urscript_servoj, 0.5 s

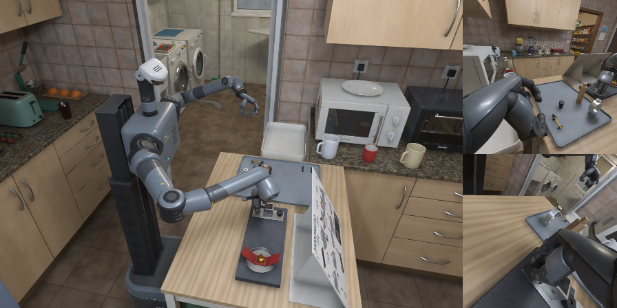R joints 56 68 -52 98 117 -76 -67, 540 -196 54, -1 -1 -100, -21 98 -1, 20, tips 16 29 124, 25 64 125, 6 66 125, -13 41 66. L joints -17 69 37 124 112 -64 20, 464 324 221, -1 -66 -75, -98 17 -13, 12, tips 17 -26 108, 26 -66 109, 6 -44 74, -13 -40 66. Torso joints 660. Base. Camera 551 -1178 1005, -10 82 -56, 99 12 0
servoj([0.9728, 1.1827, -0.9115, 1.7055, 2.0425, -1.3185, -1.1644]) # right
rq_move(203) # right
set_thumb([0.016, 0.029, 0.124]) # right
set_index([0.025, 0.064, 0.125]) # right
set_middle([0.006, 0.066, 0.125]) # right
set_ring([-0.013, 0.041, 0.066]) # right
servoj([-0.3011, 1.2092, 0.6510, 2.1633, 1.9465, -1.1253, 0.3508]) # left
rq_move(222) # left
set_thumb([0.017, -0.026, 0.108]) # left
set_index([0.026, -0.066, 0.109]) # left
set_middle([0.006, -0.044, 0.074]) # left
set_ring([-0.013, -0.040, 0.066]) # left
set_torso([0.660])
set_base([0.000, 0.000, 0.0000])

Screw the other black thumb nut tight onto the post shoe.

servoj([0.9134, 1.4221, -1.0085, 2.0482, 1.7103, -0.8157, -0.3247]) # right
rq_move(190) # right
set_thumb([0.017, 0.026, 0.124]) # right
set_index([0.025, 0.065, 0.126]) # right
set_middle([0.006, 0.068, 0.125]) # right
set_ring([-0.013, 0.041, 0.067]) # right
servoj([-0.2974, 1.2141, 0.6481, 2.1627, 1.9457, -1.1235, 0.3548]) # left
set_index([0.025, -0.066, 0.109]) # left
set_middle([0.006, -0.044, 0.075]) # left
